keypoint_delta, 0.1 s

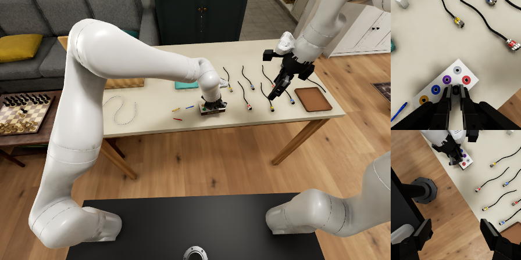R 283 416 447, -13 99 9, 46 -2 89, 85. L 102 637 566, 22 90 38, 86 0 -51, 14. Camera 693, 0 84 54, 100 0 0

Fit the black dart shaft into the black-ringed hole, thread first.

R500500500 L500500500504500498496500503
